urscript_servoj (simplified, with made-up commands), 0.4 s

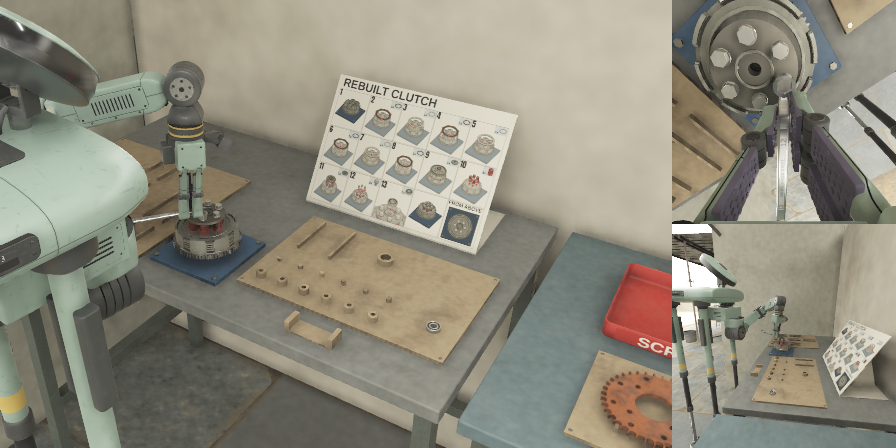R joints -87 106 58 126 52 106 -19, 506 93 124, -8 -3 -100, -50 -86 7, 10. Torso joints 584. Base. Camera -301 -855 856, 68 50 -53, 61 -79 3
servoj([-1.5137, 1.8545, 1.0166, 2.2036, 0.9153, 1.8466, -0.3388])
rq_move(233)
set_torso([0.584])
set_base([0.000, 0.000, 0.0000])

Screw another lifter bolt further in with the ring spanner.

servoj([-1.4607, 1.8795, 1.0510, 2.1705, 0.9908, 1.8671, 0.6281])
rq_move(255)
set_torso([0.585])
set_base([0.000, 0.000, -0.0004])
